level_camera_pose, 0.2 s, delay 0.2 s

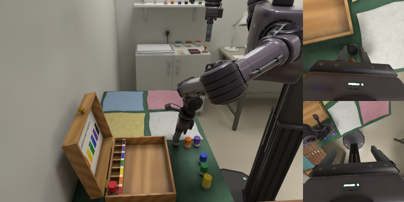R 254 214 956, 0 100 0, 25 0 97, 110. L 118 632 763, -25 97 6, 23 0 97, 38. Base. Camera 681, 0 50 87, 100 -1 0
R563553489500600500525500597110 L530658441475597506523500597038 B500500500

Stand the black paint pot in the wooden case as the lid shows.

L530658441475597506523500597030
